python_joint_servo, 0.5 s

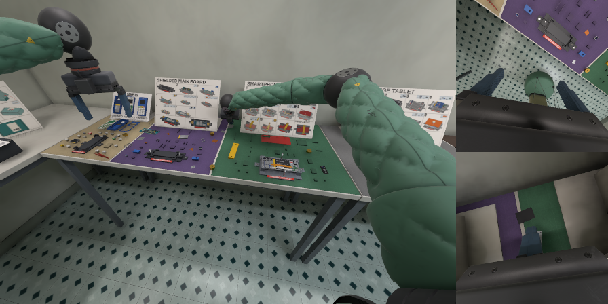R joints 103 27 -118 77 -110 60 -100, 1043 -194 23, 53 -20 -82, -35 -94 1, 0. L joints 111 57 -89 114 -73 102 -122, 670 286 278, 0 0 -100, 0 -100 0, 110. Torso joints 537. Base. Camera 149 -13 487, 77 -14 -62, -17 -98 0
right.servo_j([1.789, 0.477, -2.062, 1.349, -1.922, 1.056, -1.740])
right.gripper.move(0.000)
left.servo_j([1.934, 1.003, -1.559, 1.986, -1.267, 1.777, -2.125])
left.gripper.move(0.110)
torso.move(0.537)
base.move(0.000, 0.000, 0.000)

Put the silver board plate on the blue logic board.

right.servo_j([1.781, 0.479, -2.061, 1.349, -1.927, 1.044, -1.736])
